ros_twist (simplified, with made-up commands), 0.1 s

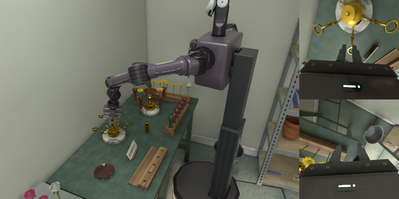R 373 -446 191, 0 0 -100, -78 -62 0, 44. L 517 423 176, 10 11 -99, -78 -61 -15, 17. Base. Camera -299 1187 984, 49 -71 -51, -83 -56 -3

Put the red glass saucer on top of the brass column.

right_twist: {linear: {x: 0.000, y: 0.000, z: 0.000}, angular: {x: 0.00, y: 0.00, z: 0.00}}
right_gripper: {position: 0.044}
left_twist: {linear: {x: -0.153, y: 0.144, z: -0.060}, angular: {x: 0.28, y: -0.30, z: 0.15}}
left_gripper: {position: 0.017}
cmd_vel: {linear: {x: 0.000, y: 0.000}, angular: {z: 0.00}}
